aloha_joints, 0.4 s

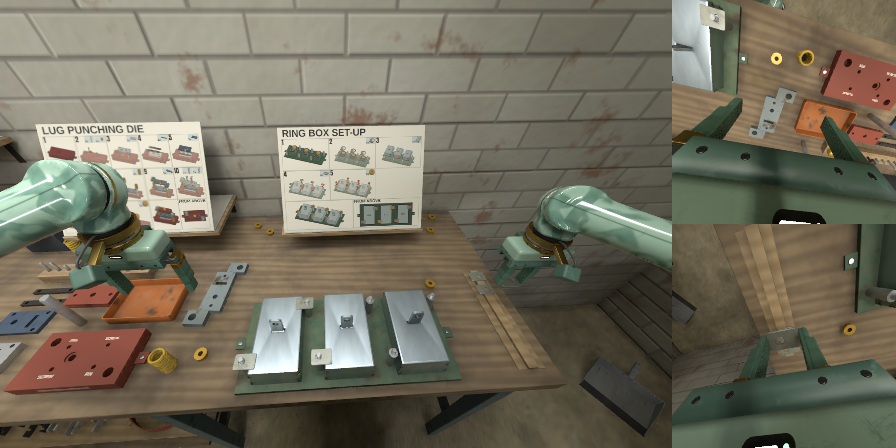R joints 68 72 -70 99 113 -102 60, 438 -428 121, 1 0 -100, 2 100 0, 41. L joints 74 65 -64 117 129 -125 94, 407 319 198, -1 1 -100, -1 100 1, 110. Torso joints 375. Base. Camera 137 -5 570, 76 -4 -65, -5 -100 0
[1.292, 1.140, -1.121, 2.042, 2.251, -2.180, 1.638, 1.00, 1.185, 1.255, -1.220, 1.735, 1.969, -1.788, 1.041, 0.37, 0.375, 0.000, 0.000, 0.000]

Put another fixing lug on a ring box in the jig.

[1.292, 1.141, -1.121, 2.044, 2.251, -2.180, 1.639, 1.00, 1.271, 1.114, -1.265, 1.898, 2.012, -1.914, 1.389, 0.28, 0.375, 0.000, 0.000, 0.000]
